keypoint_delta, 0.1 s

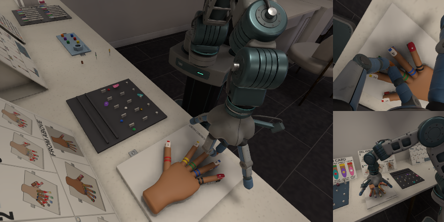R 176 429 292, 0 100 1, -86 1 -51, 3, tips 0 -11 158, 111 0 148, 0 11 158, -112 0 148. Base. Camera 510, 6 70 71, 100 -9 0

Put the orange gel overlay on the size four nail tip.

R510515492498500495505500501t500504498i500500500m500494497r500500500 B500500500
